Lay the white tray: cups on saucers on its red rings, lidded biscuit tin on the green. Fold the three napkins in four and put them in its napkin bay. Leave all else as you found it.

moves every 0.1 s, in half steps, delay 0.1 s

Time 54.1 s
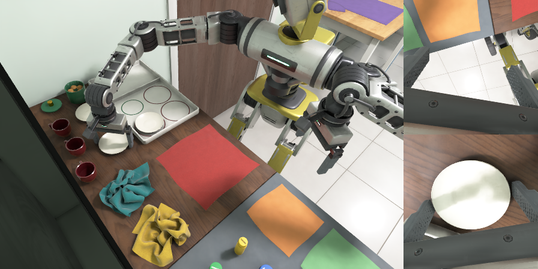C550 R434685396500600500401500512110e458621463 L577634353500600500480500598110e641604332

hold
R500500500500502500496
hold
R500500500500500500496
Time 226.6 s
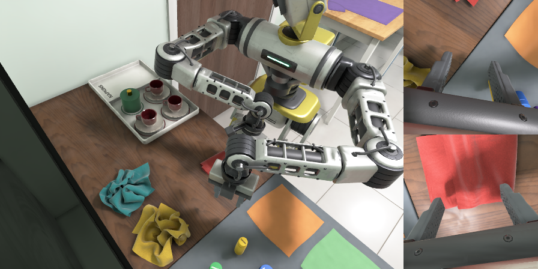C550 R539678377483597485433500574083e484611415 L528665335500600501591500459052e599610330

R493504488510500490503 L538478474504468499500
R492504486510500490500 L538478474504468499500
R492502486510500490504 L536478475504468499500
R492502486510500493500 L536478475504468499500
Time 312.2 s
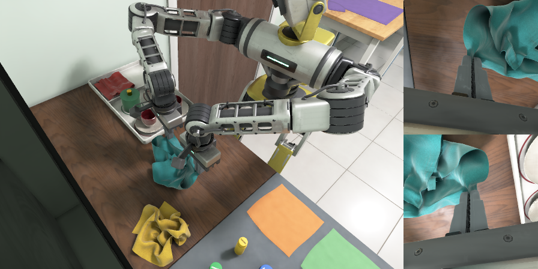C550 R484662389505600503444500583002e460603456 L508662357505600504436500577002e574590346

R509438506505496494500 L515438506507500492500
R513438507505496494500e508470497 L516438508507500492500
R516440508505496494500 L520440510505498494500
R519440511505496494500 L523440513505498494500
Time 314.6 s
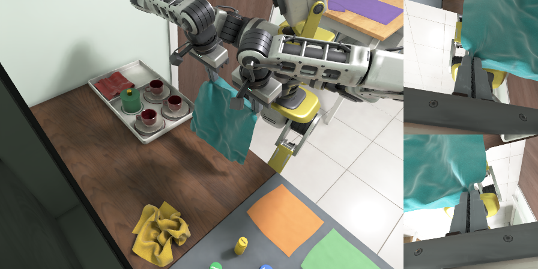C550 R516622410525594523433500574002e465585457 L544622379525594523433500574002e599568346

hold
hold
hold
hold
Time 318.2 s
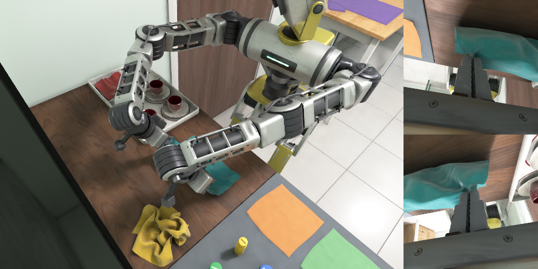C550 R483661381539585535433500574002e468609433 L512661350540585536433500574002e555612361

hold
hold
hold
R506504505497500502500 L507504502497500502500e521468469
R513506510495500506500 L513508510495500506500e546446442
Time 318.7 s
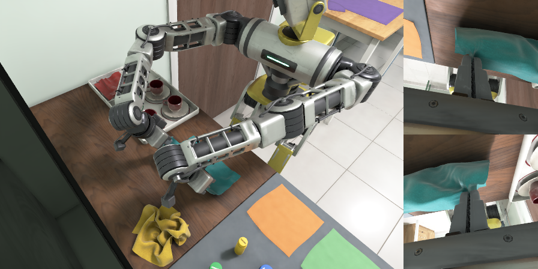C550 R483661381539585535433500574002e468609434 L512661349539585535433500574002e556612361

R517506512493500508500 L519506515495498506500
R518508514492500509500 L518506517493500510500
R523512520490500510500 L523510520490500513500
R529512525488500514500 L529512525487500515500
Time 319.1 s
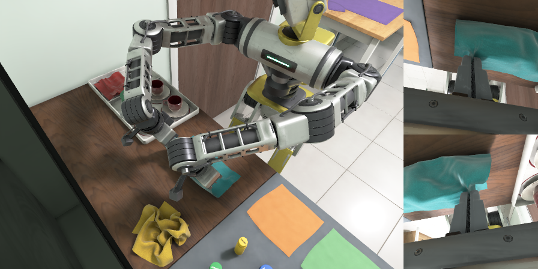C550 R487663384534589530433500574002e465608439 L516663353534589530433500574002e566601350

R531514527485500517500 L531514527485500517500
R529516525485500517500 L531516527485500517500
R528520524485500517500 L529518525487500515500
R528522524485500517500 L529520525487500515500
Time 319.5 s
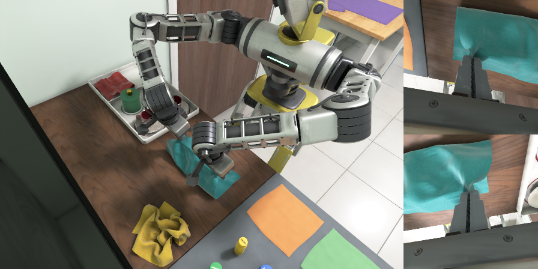C550 R494667390522596520433500574002e462606447 L522667358522596519433500574002e577592343

R525524523485500517500 L528524524485500517500
R523528520487500515500 L526528521485500517500
R522530519487500515500e497498512 L522530519487500515500
R521534517488500514500e499494506 L521534517488500514500
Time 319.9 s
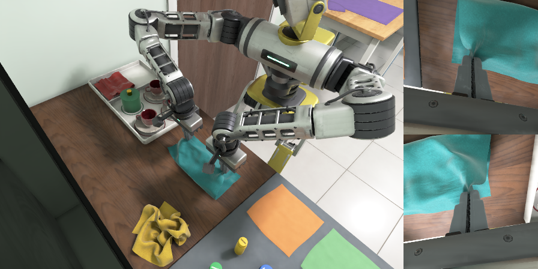C550 R499672395510599508433500574002e460606453 L528672363510599508433500574002e585586341

R519534515489498511500e500502503 L518534517490500513500
R517536515492498509500 L517536515492500509500
R513538513495500506500 L514538512495500506500
R510534510496500505500 L511534511
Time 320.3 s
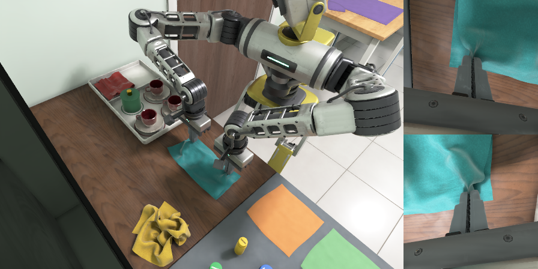C550 R503680398501600501432500574002e460607453 L532680367501600501433500574002e586584341

R506520505 L506520505498500501500
R503506500500500500500
R500500500
hold
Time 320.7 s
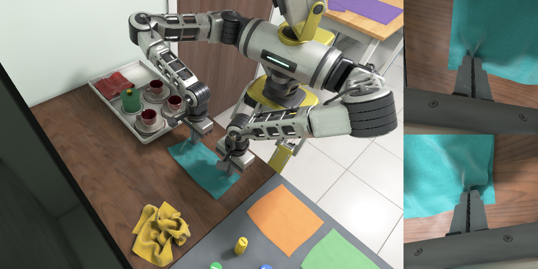C550 R504684399500600500433500574002e460609453 L533684368500600500433500574002e585586341

R500500500 L500502500
R500506500 L501506502
R500512500 L501512502
R501514502 L501514502e500516493
R501512502500500500506 L502512499500500500506e501522489
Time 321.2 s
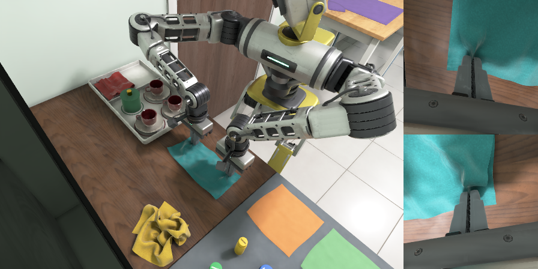C550 R504685399500600500433500574002e460610452 L533685368500600500433500574002e584586341

R500506503 L502506496e504510492
R496502505500500500510 L502502496500500500506
R495502506 L504502495
R495502506500500500507 L506500495500500500507
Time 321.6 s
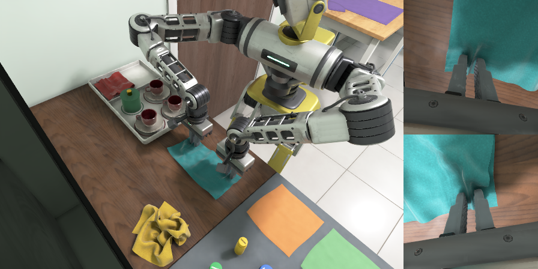C550 R504686400500600500433500574012e460610453 L534686368500600500433500574012e585589340

R494502505 L506500495
R494502505500500500506 L504502495500500500506
R495502506 L504502495
R495502506500500500506 L505502494500500500506
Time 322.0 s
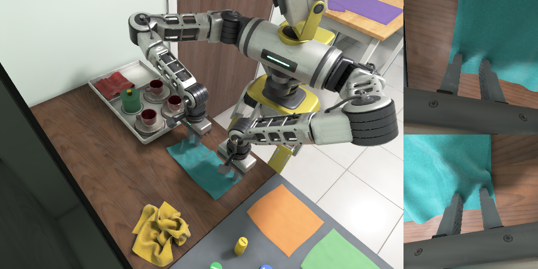C550 R503686401500600499433501574025e459610454 L535686367500600500433500574025e586589339

R494502505 L505500494
R494498505 L505496496e511510491
R495486504 L503484498e516514488
R498472501 L500472500
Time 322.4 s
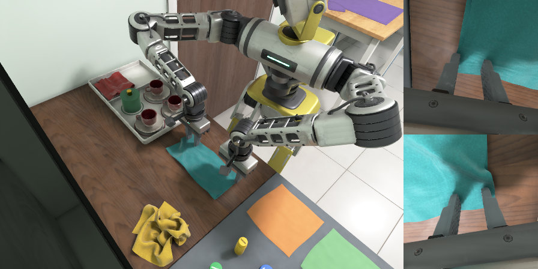C550 R502686402500600499433501574031e459610456 L536686366500600500433500574031e588589338

R500464500 L500466500
R500470500 L500470500
R500484500 L500482500
hold
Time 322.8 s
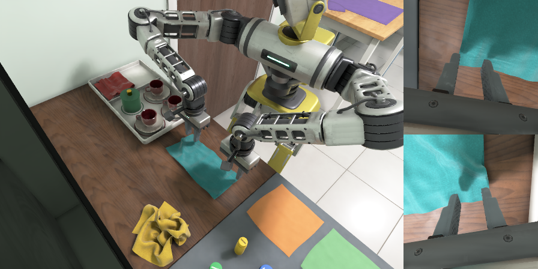C550 R502680402500600499432501574031e459607458 L536680366500600500433500574031e591588337

hold
R505490484500500500506 L507480482500504500500
R509480466500500500512 L513458465500508500500
R513480455 L513450455500510500500
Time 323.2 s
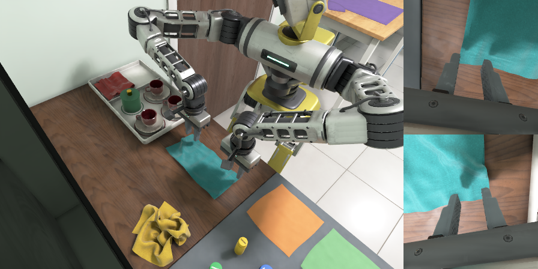C550 R502678401500600499433501574035e459607457 L536677364500600500434500575031e593587337

R514488456500500500506 L508454451500510500500
R514496456 L500458447500508500500
R519502455500502500506 L495462444500508500500e522492499
R519508455 L488468441499510498500
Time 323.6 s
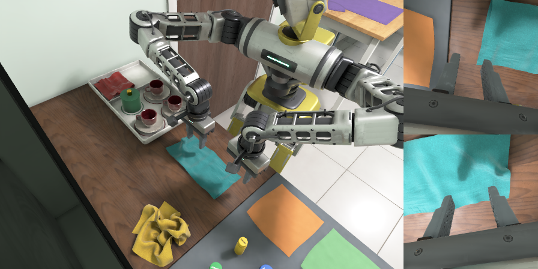C550 R505675391500600500433500574049e462605447 L538667353500600500439500579031e603585335

R517510457500500500505 L482472441499510498500
R518514458e522500456 L477476440500510500500
R519516463e521506459 L473480442500508500500
R512520476e512510476 L473486458
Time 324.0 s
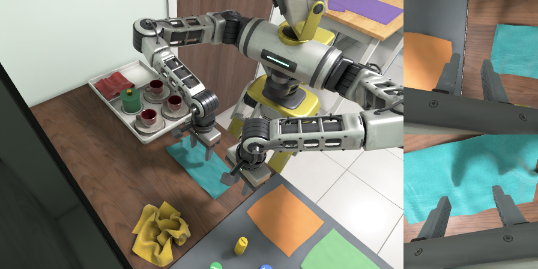C550 R510678382500600500433500574060e466606437 L535660340500600500445500584031e604585334

R504524489 L473488471
R502524496 L473488478
R502524499 L477490480
R500520500 L486496488
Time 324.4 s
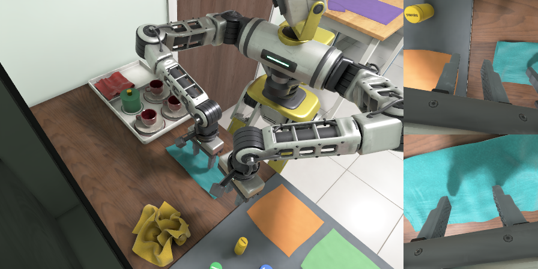C550 R512682378500600500433500574060e468609433 L529657333500600500447500585031e599587335

R500514500
R502510499
R500510500
hold
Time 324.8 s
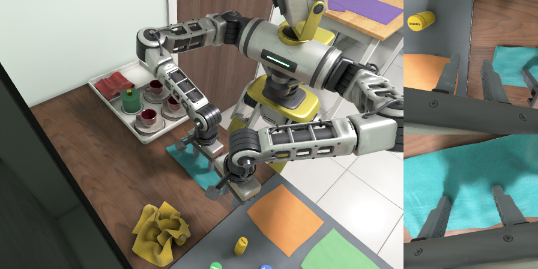C550 R512686378500600500433500574060e469611432 L527657331500600500447500585031e597587335

R500504500
R500504500 L499500498
hold
R500504500500500500492 L500500500
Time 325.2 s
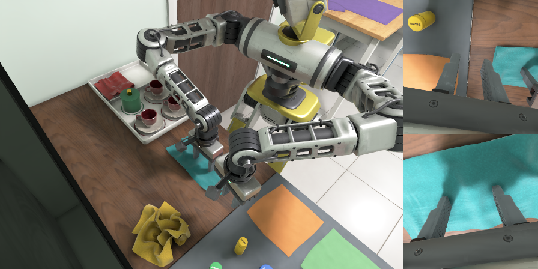C550 R512686378500600500433500574060e469611432 L527657331500600500446500584031e597587335

hold
hold
hold
R500504500500500500495
hold
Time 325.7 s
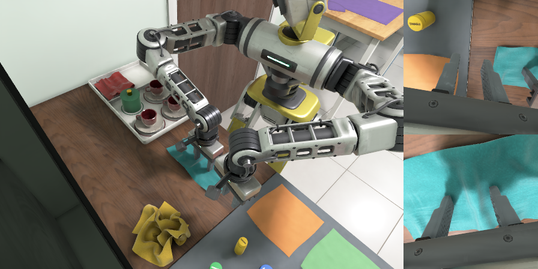C550 R512686378500600500433500574052e469611432 L527657331500600500447500584031e597587335

R502504499500500500493
hold
hold
R502504499500500500494
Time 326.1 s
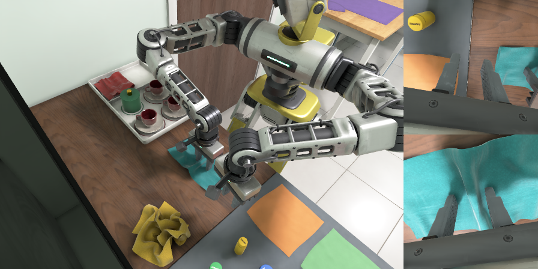C550 R512686378500600500433500574040e469611432 L527657331500600500446500584031e597587335

hold
hold
R500504500500500500495
R502504499
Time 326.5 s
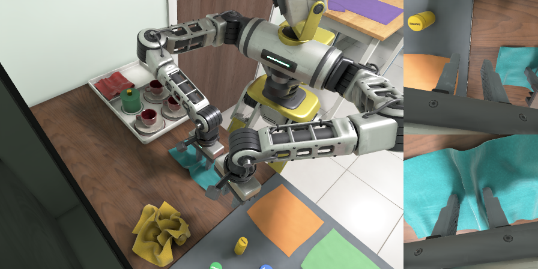C550 R512686378500600500433500574034e469611432 L527657331500600500446500584031e597587335

R502504499500500500493
hold
R502504499500500500494
hold
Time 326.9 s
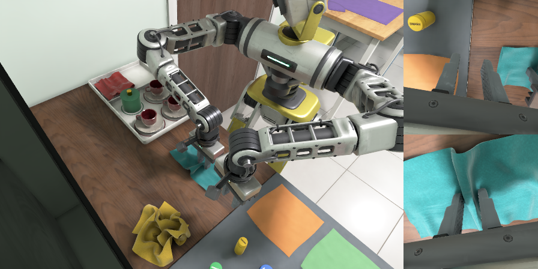C550 R512686377500600499433500574022e469611432 L527657331500600500446500584031e597587335

hold
R502504499500500500494
hold
R502504499502500499495
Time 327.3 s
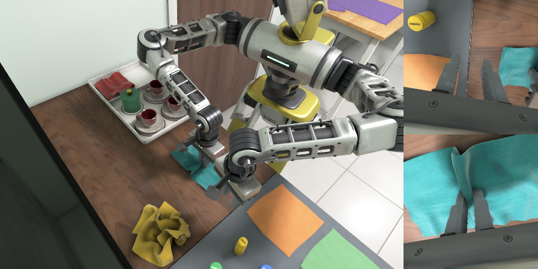C550 R512686377499600499433500574011e469611431 L527657331500600500446500584031e597587335

R502504499502500499495
hold
hold
R502498499
R502494499
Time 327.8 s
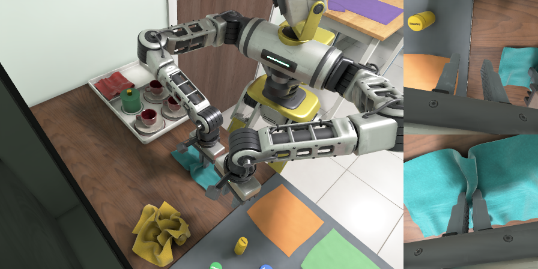C550 R513686377500600500433500574007e469611431 L527657331500600500446500584031e597587335

R502490499
R500490500
R500490500
R500490500
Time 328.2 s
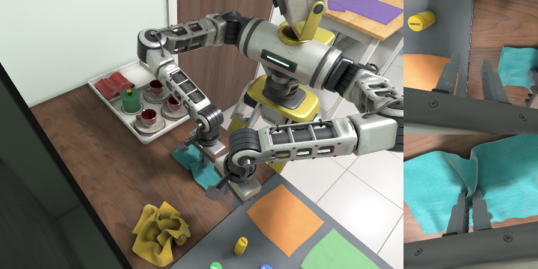C550 R513685377500600500433500574007e469611431 L527657331500600500446500584031e597587335

R500492500
hold
hold
hold
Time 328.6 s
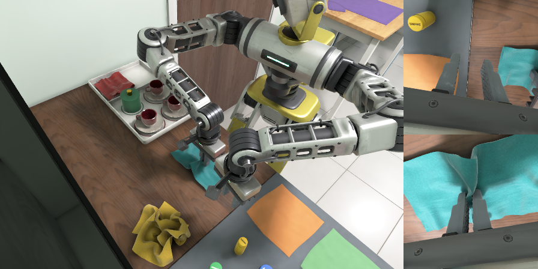C550 R513683377500600500433500574007e469610431 L527657331500600500446500584031e597587335

R500504500
R500508500
R500512500
R500510500500500500508
hold
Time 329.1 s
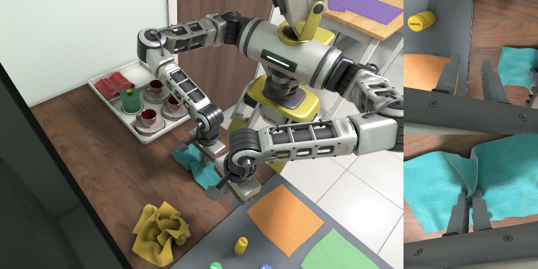C550 R513685377500600500433500574007e469611431 L527657331500600500446500584031e597587335

R499500498500500500515
hold
R497498500
R492498496
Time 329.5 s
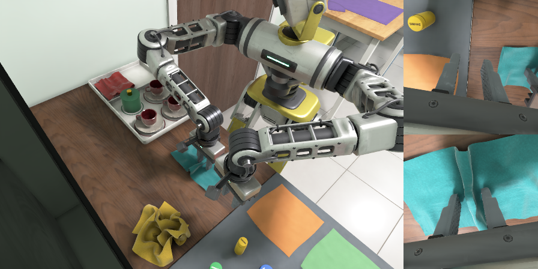C550 R513685377500600500433500574030e469611431 L527657331500600500446500584031e597587335

R488498491
R486500488
R486500488
R487498490
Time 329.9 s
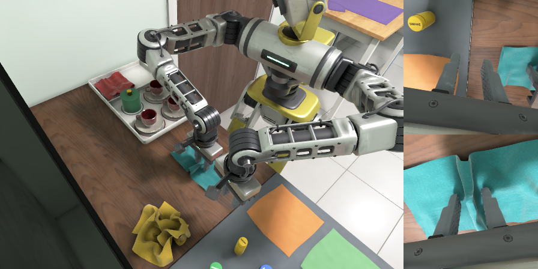C550 R510685375500600500433500574030e469611431 L527657331500600500446500584031e597587335

R487498490
hold
hold
hold
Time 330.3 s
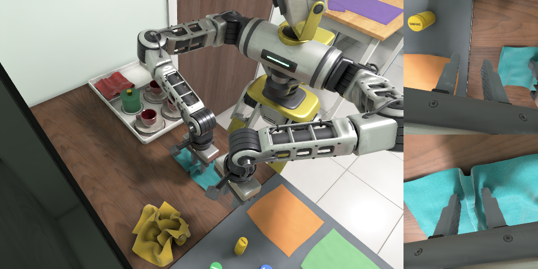C550 R508684373500600500433500574030e469611431 L527657331500600500446500584031e597587335

R500502500498500501494
R498502501498500501489
R498502504500500500500
R498504504
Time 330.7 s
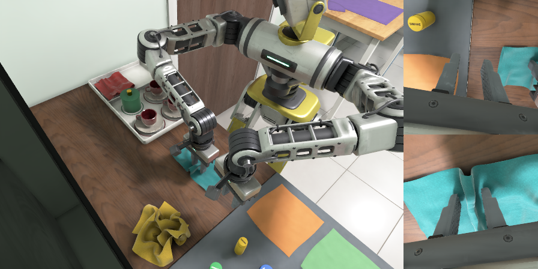C550 R508685373499600500433500574030e469611431 L527657331500600500446500584031e597587335

R500508503
R500510500500500500496
R502508499
R503504498500500500496
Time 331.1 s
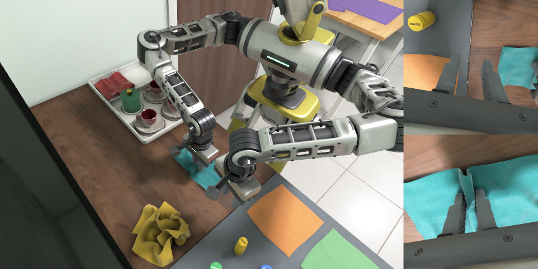C550 R508686374500600500433500574015e469612432 L527657331500600500446500584031e597587335

R503502498
R503502498500500500494e504494495
R504502495500500500494
R505502494
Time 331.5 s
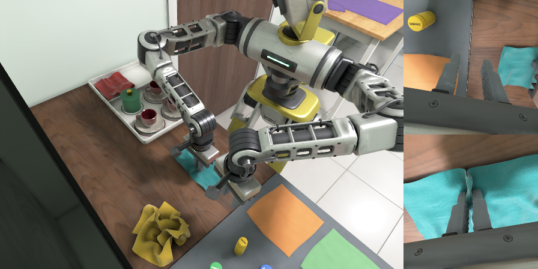C550 R508686373499600500433500574008e469612431 L527657331500600500446500584031e597587335

hold
hold
hold
L503502510500514507500
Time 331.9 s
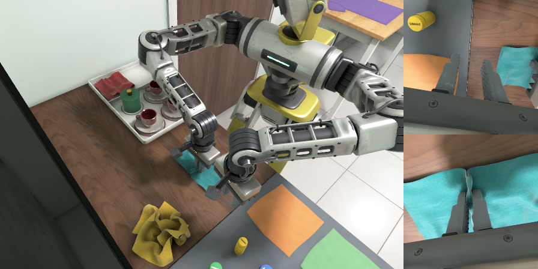C550 R509686372499600500433500574008e470612430 L527657331500600500446500584031e597587335

L507506522501528514497
L507510525503532518500
L504512525503532518500e533508490
L504514525502532516500e530508493
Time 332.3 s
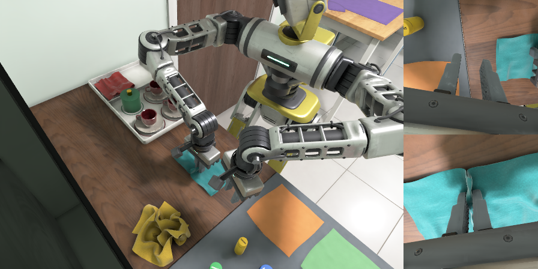C550 R509686372499600500433500574008e470612430 L528658335490599502464494593028e603588333

L502514526502532516500e528514491
L499516526505532516500e524520489
L498518524505532516497
L497518522502532516500
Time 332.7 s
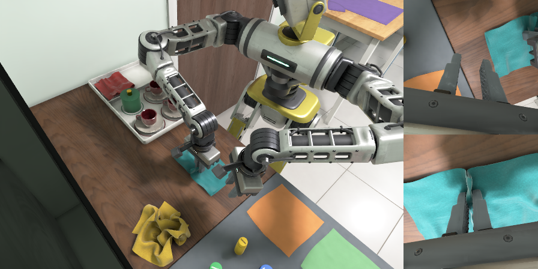C550 R509686372499600500433500574008e470612430 L528662341479597508489489599028e609591331

L495518524502532516500
L493520523502532516500
L493522523502532516500
L494520522503532518500
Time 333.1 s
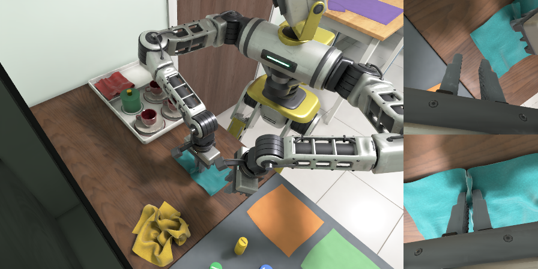C550 R509686372499600500433500574008e470612430 L527666346470594516515488598025e613597329

L493520520503530518500
L492520519502530516497
L491520522502532516500e502526496
L491520522502532516500e500524497
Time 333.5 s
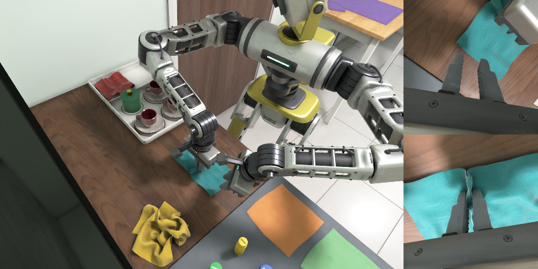C550 R509686372499600500433500574008e470612430 L525670351464590525539490591022e615604328

L490520520503532518500
L489522519503532518500
L491522517502532516500
L492520519502532516497
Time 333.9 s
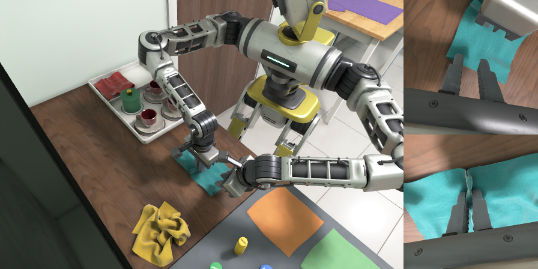C550 R509686372499600500433500574008e470612430 L523675355460584537561495579022e615611327

L492522519502530516500
L492524516502518509500
L491524512
L490522510
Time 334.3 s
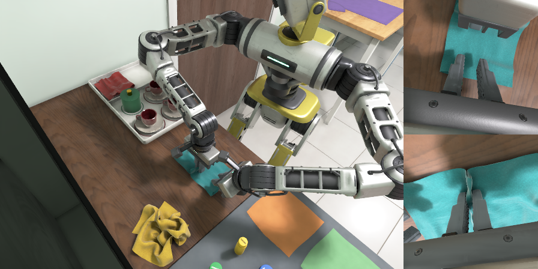C550 R509686372499600500433500574008e470612430 L521680359460580545574500567019e614618327

L492522509500500500500e488504501
L494520505
L497514502
L500510500
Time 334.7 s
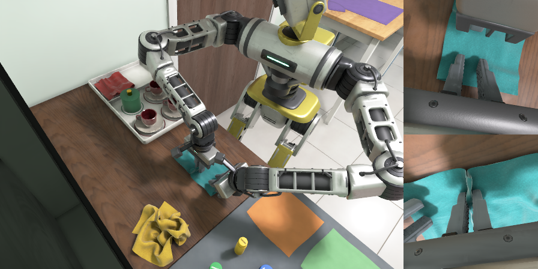C550 R509686372499600500433500574008e470612430 L520684361460580545574500567019e611620328

L502508499
L500506500
hold
hold
R502500499498500497500
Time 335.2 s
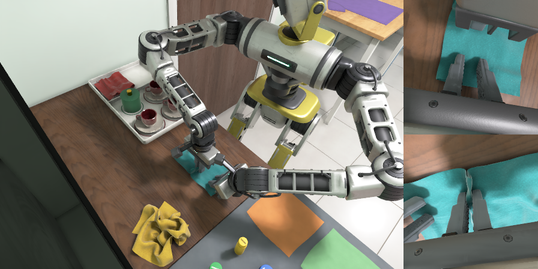C550 R509686372499600500433500574008e470612430 L520685361460580545574500567019e611620328

R502500499496500495500
R499498498496500495500
R500496500495500496500
R500496500495500496500
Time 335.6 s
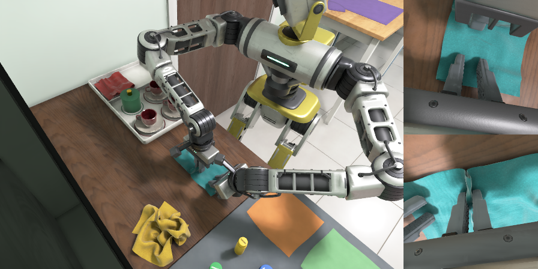C550 R509686372502600497433504574008e469612431 L520685361460580545574500567019e611620328

R500496500496500495500
R499498498498500497500
hold
R500500500
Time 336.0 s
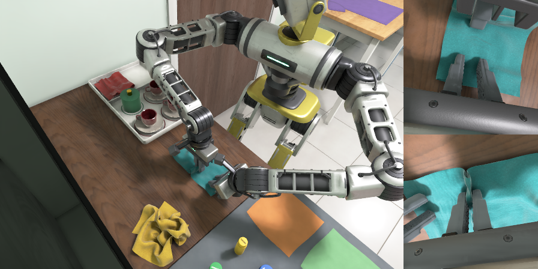C550 R509685372505600494433507574008e468612434 L520685361460580545574500567019e611620328

hold
hold
R498500501498500497500
R495498504494500495500
R495498504494500495500
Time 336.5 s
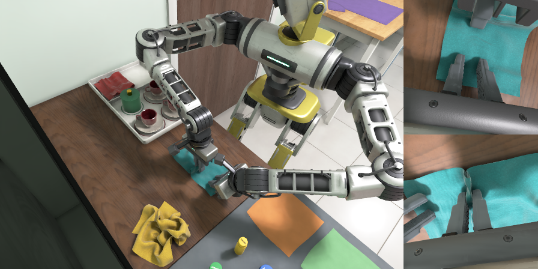C550 R509685372506600493433509574008e467613434 L520685361460580545574500567019e611620328

R496500505494500495500
R496500505494500495500
R495500504492500493500
R495500504492500493500
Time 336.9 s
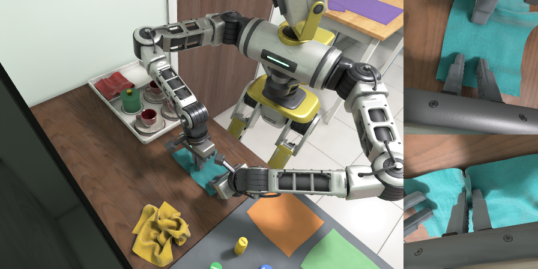C550 R508685373510599488434516573008e465613439 L520685361460580545574500567019e611620328

R498500504495500494500
R497500502498500497500
hold
hold
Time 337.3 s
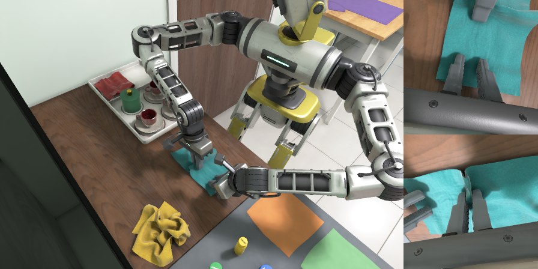C550 R507685374514598484434521572008e463615443 L520685361460580545574500567019e610620328

hold
R500500500501500502500
R500500500504500502500
R500500500505500504500
hold
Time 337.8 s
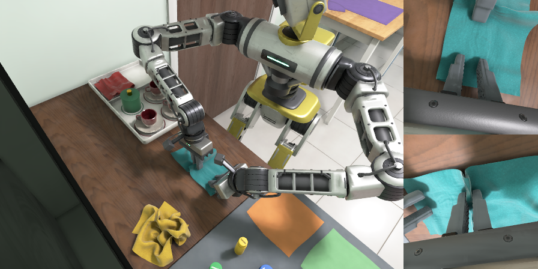C550 R507685374513598486434519573008e463614442 L520685361460580545574500567019e610620328

R499500498502500503500
R499500498504500505500
hold
hold
